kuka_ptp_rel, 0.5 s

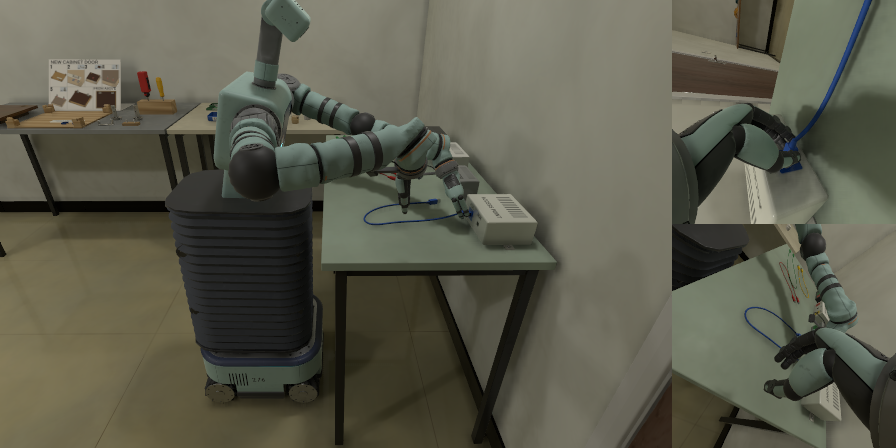R joints 23 96 -3 108 150 -83 -39, 438 -351 948, 10 -2 -100, 15 99 0, 26, tips 13 20 105, 20 59 106, 6 59 106. L joints 87 1 -49 45 72 -56 -32, 640 -182 838, 50 1 -87, -1 100 1, 9, tips 13 -27 104, 21 -49 105, 6 -49 105. Torso joints 167. Base. Camera 277 -1131 1343, 0 87 -50, 100 0 0

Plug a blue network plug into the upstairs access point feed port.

R: PTP_REL {A1 1.96, A2 -0.68, A3 -1.71, A4 -0.45, A5 -0.38, A6 -0.61, A7 0.57}
R: GRIP(26.9)
L: PTP_REL {A1 1.40, A2 -1.38, A3 1.69, A4 -6.43, A5 2.72, A6 1.73, A7 -6.38}
L: GRIP(0.0)
L: SET_thumb({thumb_x 2.7, thumb_y -12.3, thumb_z -13.0})
L: SET_index({index_x -1.9, index_y 7.6, index_z -5.0})
L: SET_middle({middle_x -1.1, middle_y 7.1, middle_z -5.5})
SET_base({forward -0.3, left 0.0, turn_left -0.03})
